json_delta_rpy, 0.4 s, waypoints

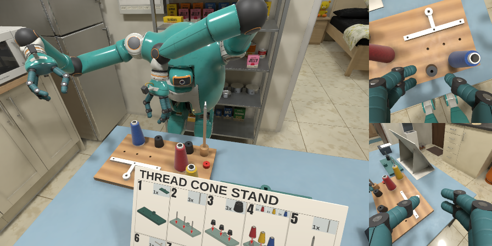R 556 -264 1127, 48 69 -54, 82 -57 0, 34, tips 0 -26 146, 12 25 147, -12 25 147. L 400 -4 970, 29 -10 -95, -32 -95 0, 45, tips 0 32 146, 12 -30 147, -12 -31 147. Base. Camera 962 313 1409, -75 -27 -60, -30 95 -4

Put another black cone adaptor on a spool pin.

{"right": {"position": {"x": -0.2, "y": 0.1, "z": 0.0}, "thumb": {"thumb_x": 0.0, "thumb_y": 0.0, "thumb_z": 0.1}, "index": {"index_x": 0.0, "index_y": -0.4, "index_z": 0.4}, "middle": {"middle_x": 0.0, "middle_y": 0.3, "middle_z": 0.3}}, "left": {"position": {"x": -5.7, "y": -5.7, "z": -89.0}, "rotation": {"roll": -0.2, "pitch": 0.5, "yaw": -0.9}, "thumb": {"thumb_x": 0.0, "thumb_y": 0.2, "thumb_z": 0.0}, "index": {"index_x": 0.0, "index_y": -0.1, "index_z": -0.1}, "middle": {"middle_x": 0.0, "middle_y": -0.1, "middle_z": -0.1}}}
